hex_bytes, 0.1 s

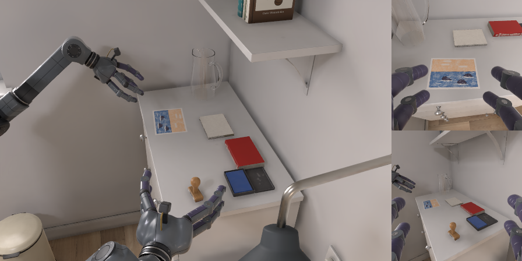R -32 606 591, 24 7 97, 97 4 -24, 151, tips 22 -87 176, 22 87 176, -22 87 176, -22 -87 176. L -232 696 1228, 76 65 8, 12 -1 -99, 95, tips 22 61 176, 22 -53 176, -22 -53 176, -22 53 176. Camera 867, 0 59 81, 100 0 0

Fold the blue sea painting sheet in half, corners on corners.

8008008008008008000008008008008008008008008008008008008008187F789580C71C8017DE8007DE80080082A80080082A8008007D6800
